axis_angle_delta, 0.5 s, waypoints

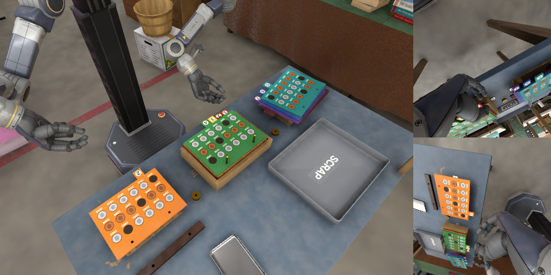R 536 -352 213, 49 85 -20, -10 -18 -98, 19, tips 15 30 124, 24 64 125, 6 64 125, -10 40 66, -22 40 59. L 552 137 67, 98 20 -2, 2 0 100, 19, tips 15 -30 124, 24 -64 125, 6 -64 125, -10 -40 66, -22 -39 59. Base. Camera 1068 -374 727, -48 40 -79, 66 75 -2

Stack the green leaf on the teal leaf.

right position: 0.0 -0.1 0.0; rotation: 0.10 0.95 0.29 0.1; gripper: 1.9; thumb: 0.0 0.0 0.0; index: 0.0 0.1 0.0; middle: 0.0 0.0 -0.1; ring: 0.0 0.0 0.0; little: 0.0 0.0 0.0
left position: 1.5 -13.0 -0.3; rotation: -0.18 0.91 -0.38 4.6; gripper: 2.0; thumb: 0.0 0.1 0.0; index: 0.0 -0.1 0.0; middle: 0.0 0.0 0.0; ring: 0.0 0.0 -0.1; little: 0.0 0.0 0.0
base: 0.0 0.0 0.0
